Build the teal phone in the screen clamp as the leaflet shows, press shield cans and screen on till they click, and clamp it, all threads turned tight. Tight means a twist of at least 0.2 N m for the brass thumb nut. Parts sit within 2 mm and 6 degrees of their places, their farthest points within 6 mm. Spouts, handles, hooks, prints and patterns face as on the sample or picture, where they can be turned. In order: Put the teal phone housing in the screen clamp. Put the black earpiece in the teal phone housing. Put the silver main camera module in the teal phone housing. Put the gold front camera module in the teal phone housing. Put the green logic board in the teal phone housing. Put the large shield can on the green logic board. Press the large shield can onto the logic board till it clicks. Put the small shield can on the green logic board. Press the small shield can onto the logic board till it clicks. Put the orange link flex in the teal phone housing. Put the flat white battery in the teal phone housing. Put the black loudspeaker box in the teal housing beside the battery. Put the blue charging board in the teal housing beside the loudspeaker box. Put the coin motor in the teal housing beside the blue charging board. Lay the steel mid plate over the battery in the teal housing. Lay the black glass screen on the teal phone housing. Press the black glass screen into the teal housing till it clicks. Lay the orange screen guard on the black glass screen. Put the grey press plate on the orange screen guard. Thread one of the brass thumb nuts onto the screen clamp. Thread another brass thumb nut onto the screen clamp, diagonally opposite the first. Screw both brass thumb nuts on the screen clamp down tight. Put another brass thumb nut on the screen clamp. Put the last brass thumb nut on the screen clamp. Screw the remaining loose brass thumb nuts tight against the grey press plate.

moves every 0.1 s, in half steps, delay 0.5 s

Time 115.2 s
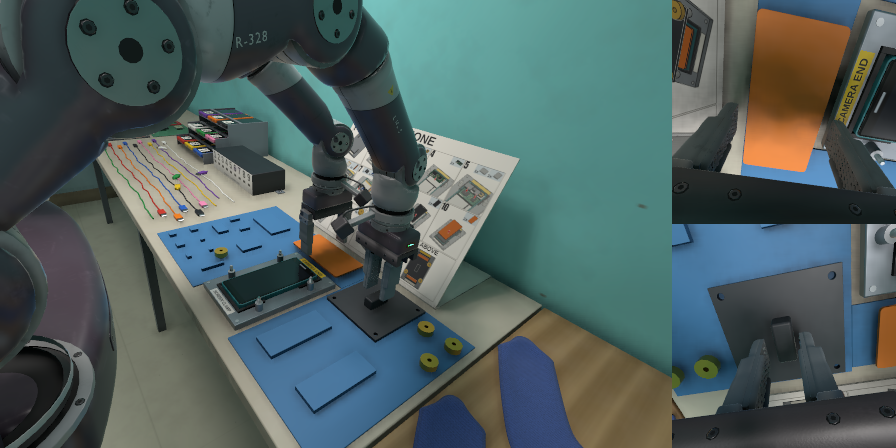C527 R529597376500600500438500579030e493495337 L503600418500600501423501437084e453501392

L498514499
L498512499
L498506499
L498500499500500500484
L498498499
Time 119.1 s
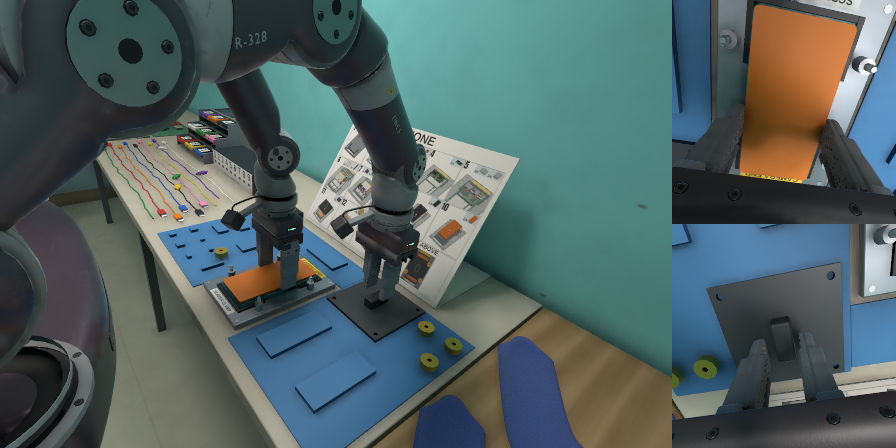C527 R529597376500600500438500578030e493495337 L482600389500600500437500578073e445485377

L490466508500504500500
L472454530500510500500
L454452554500516500500
L439464570500520500500
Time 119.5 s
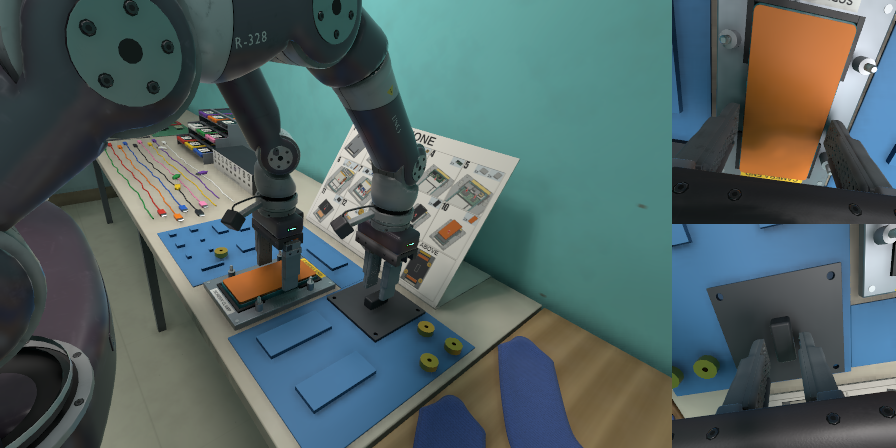C527 R529597376500600500438500578030e493495337 L482600389500600500437500578082e444485377

L434480579502522501500
R498498499 L431492582502524501500
L430498581502524501500
L431500579502524501500
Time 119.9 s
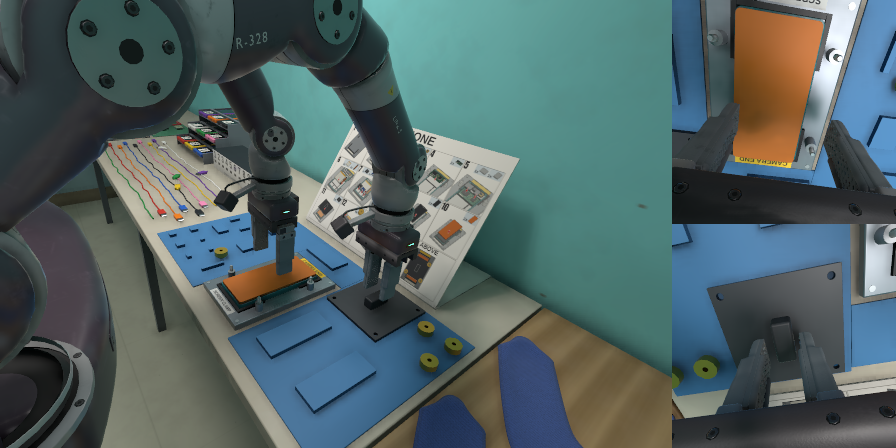C527 R529597376500600500438500578030e493495337 L477591396500600500442500582082e438478379

L431502579502524501500
L439506570502522501500
L449508558502518501500
L464514541502512501500
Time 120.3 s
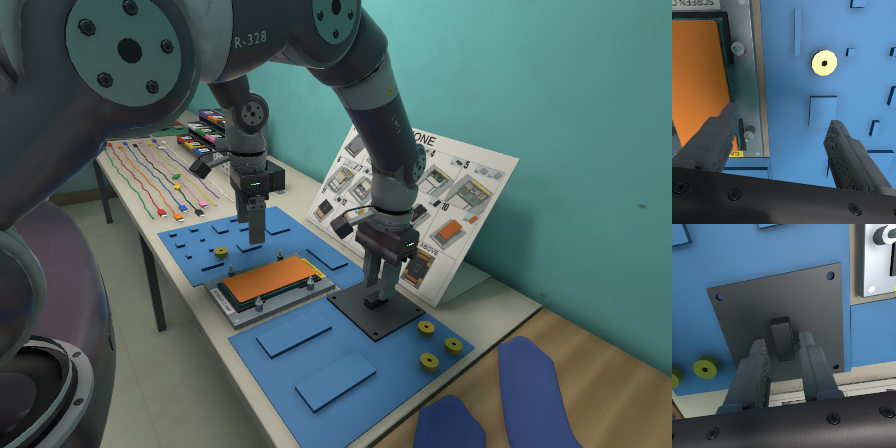C527 R529597376500600500438500579030e493495337 L462589413501600500457501590082e429475388

L477518526502508501500
L488512511
hold
hold
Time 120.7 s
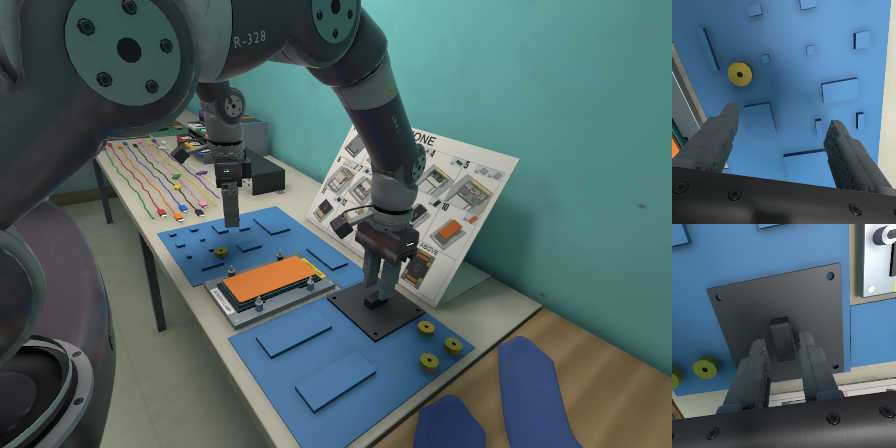C527 R529597376500600500438500578030e493495337 L451590427501600500471501596082e423476395

hold
hold
hold
L501498498
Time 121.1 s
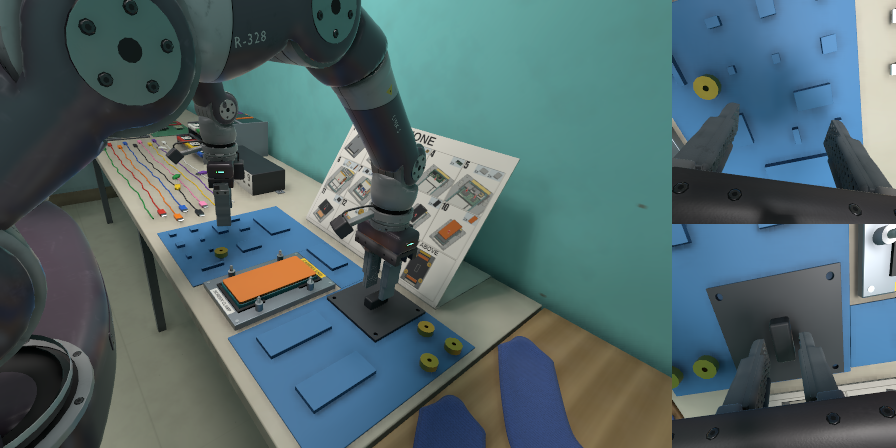C527 R529597376500600500438500578030e493495337 L447593432501600500476500597082e421478400

hold
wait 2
R499510497
R499522497
R499528497
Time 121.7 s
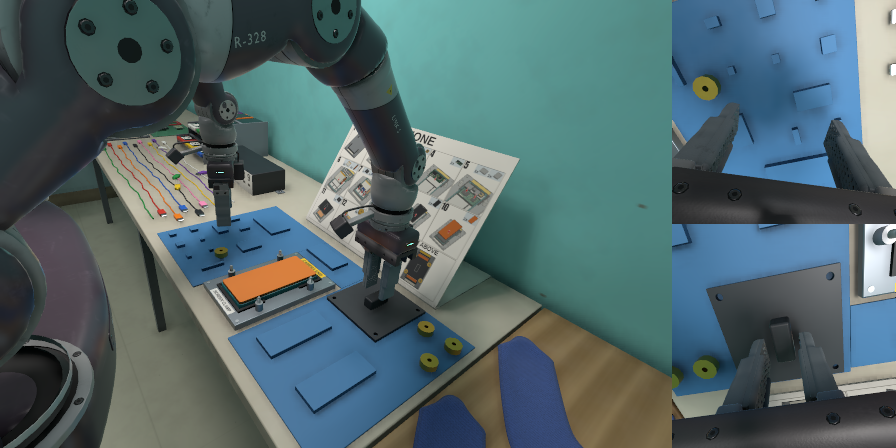C527 R529597376500600500438500578030e493495337 L447593432500600500476500597082e421478400

R499526497
R499516497
hold
hold
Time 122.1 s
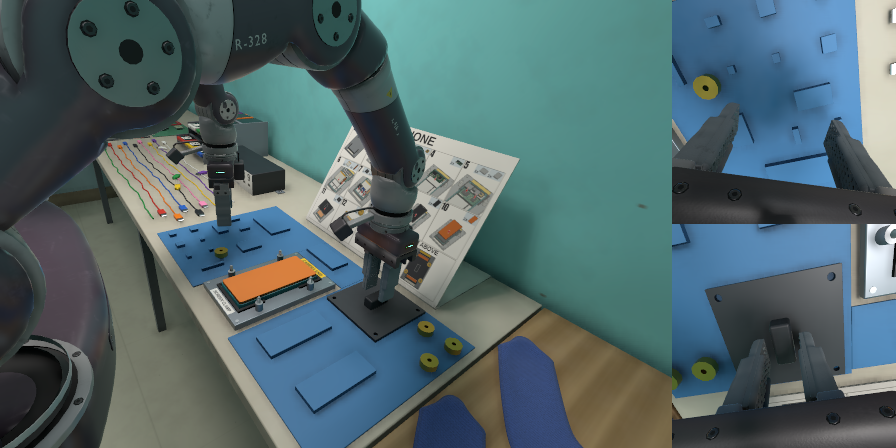C527 R529600376500600500438500578030e493497338 L447593432500600500476500597082e421478400

R498498499501500498470
hold
hold
hold
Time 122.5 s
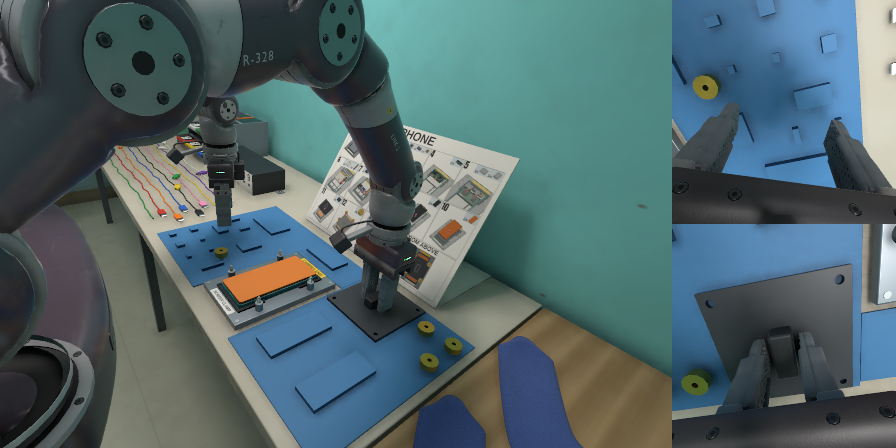C527 R529604376500600500438500578030e494499339 L447593432500600500476500597082e421478400

R500496500
R498482499
R491464499
R470446502
R448434507
R423444513
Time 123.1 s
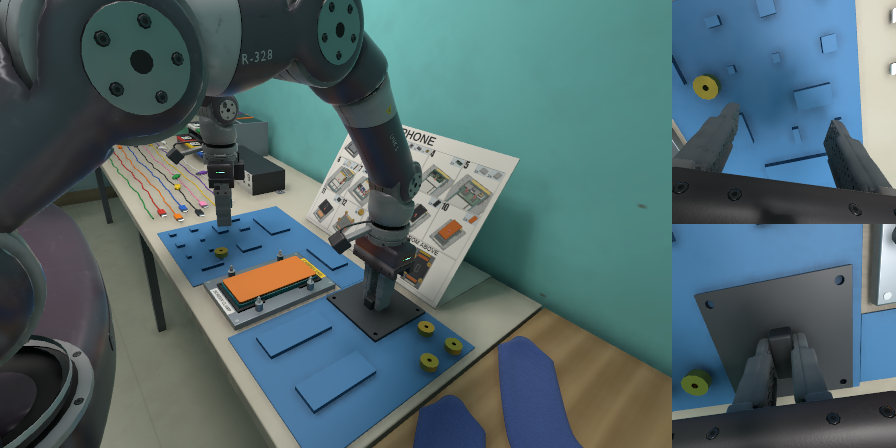C527 R529604376501600500438501578019e494499339 L447593432500600500476500597082e421478400

R407464517
R398484518
R397494517
R397500517
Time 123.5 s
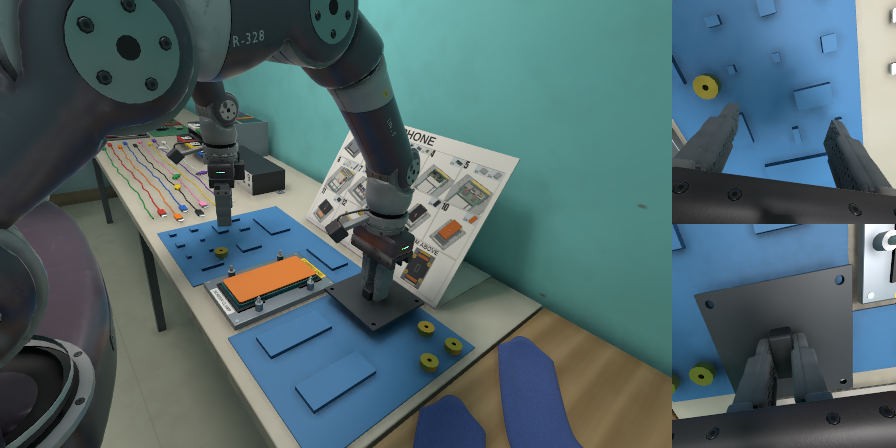C527 R526597377501600500438500579019e491494337 L447593432500600500476500597082e421478400

R399504517
R415508515
R433512509
R454518506
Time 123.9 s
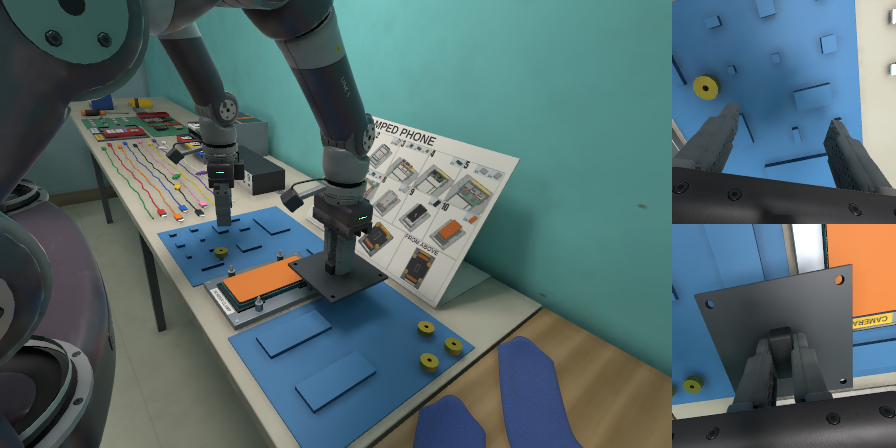C527 R505589381502600500438501579019e476484338 L447593432500600500476500597082e421478400

R472518503
R487510501
hold
hold
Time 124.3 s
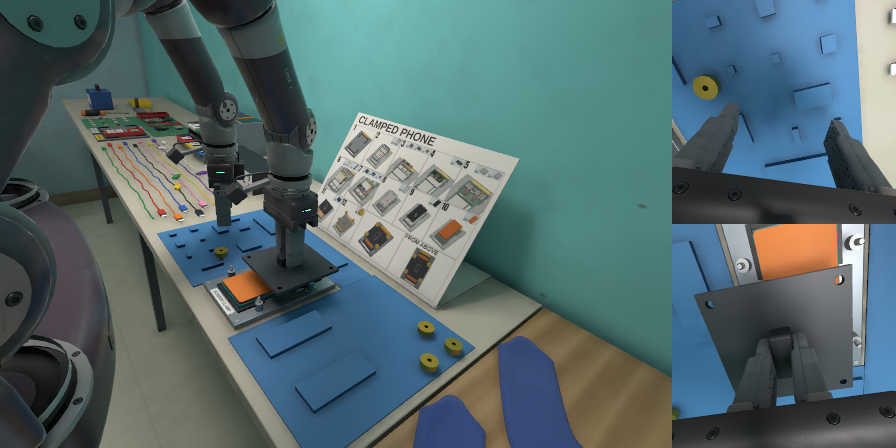C527 R487590385502600500438501579019e468483340 L447593432500600500476500597082e422478400

R499498497
hold
hold
R499498497
